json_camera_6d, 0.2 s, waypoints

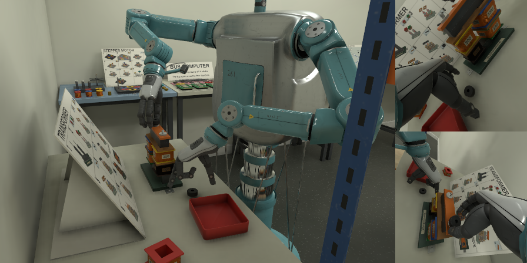R -137 -32 908, -1 94 34, -26 33 -91, 45, tips 17 15 124, 21 75 125, 4 75 125. L -17 140 825, 0 94 34, 99 -4 12, 72, tips 15 12 123, 15 -106 124, 6 -44 75. Base. Camera 451, 2 -94 -34
{"right": {"position": [-0.137, -0.032, 0.908], "rotation": [0.966, 0.099, -0.238, -0.257, 0.328, -0.909], "gripper": 0.045, "thumb": [0.017, 0.015, 0.124], "index": [0.021, 0.075, 0.125], "middle": [0.004, 0.075, 0.125]}, "left": {"position": [-0.017, 0.140, 0.825], "rotation": [-0.131, -0.334, 0.933, 0.991, -0.040, 0.125], "gripper": 0.072, "thumb": [0.015, 0.012, 0.123], "index": [0.015, -0.106, 0.124], "middle": [0.006, -0.044, 0.075]}, "base": [0.000, 0.000, 0.000]}

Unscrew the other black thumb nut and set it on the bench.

{"right": {"position": [-0.154, -0.029, 0.895], "rotation": [0.946, 0.122, -0.301, -0.325, 0.315, -0.892], "gripper": 0.032, "thumb": [0.015, 0.019, 0.124], "index": [0.021, 0.075, 0.125], "middle": [0.004, 0.075, 0.125]}, "left": {"position": [-0.017, 0.140, 0.825], "rotation": [-0.131, -0.334, 0.933, 0.991, -0.041, 0.125], "gripper": 0.072, "thumb": [0.015, 0.012, 0.123], "index": [0.015, -0.106, 0.124], "middle": [0.006, -0.044, 0.075]}, "base": [0.000, 0.000, 0.000]}
